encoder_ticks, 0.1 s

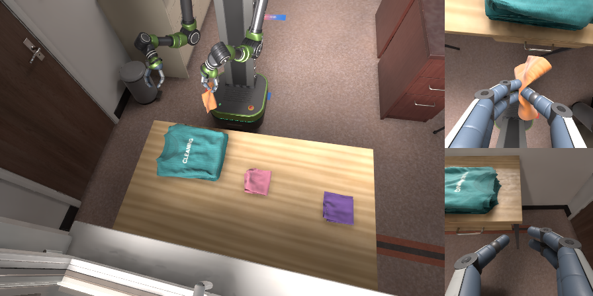R joints 32 2 123 57 -102 61, 544 -342 943, 74 -1 -67, 4 -100 6, 30, tips 0 -24 145, 12 23 146, -12 23 146. L joints -20 21 112 35 -105 124, 538 -4 954, 17 0 -99, -1 -100 -1, 0, tips 0 11 145, 12 -4 147, -12 -4 147. Torso joints 568. Base. Camera 1369 365 2022, -41 -20 -89, -21 97 -11
2412,2068,3443,2699,884,2737,30,0,-24,145,12,23,146,-12,23,146,1821,2282,3319,2452,852,3456,0,0,11,145,12,-4,147,-12,-4,147,568,0,0,2048

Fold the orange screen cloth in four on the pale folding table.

2410,2068,3444,2697,885,2738,30,0,-24,145,12,23,146,-12,23,146,1823,2282,3319,2453,852,3456,0,0,-6,137,12,10,139,-12,10,140,568,-7,-20,2048
